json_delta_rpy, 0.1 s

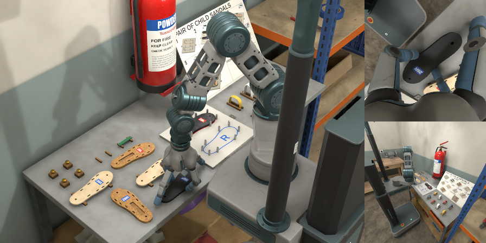R 306 126 18, 0 0 -100, 100 6 0, 49, tips 0 -32 157, 113 0 147, 0 36 157, -113 0 147. Base. Camera -504 1022 1263, 52 -58 -63, -74 -67 0

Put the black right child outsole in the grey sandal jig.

{"arm": {"position": {"x": 0.3, "y": 0.3, "z": 4.9}, "grip": 0.22, "index": {"index_x": -4.4, "index_y": 0.0, "index_z": 3.3}, "ring": {"ring_x": 4.4, "ring_y": 0.0, "ring_z": 3.2}}}
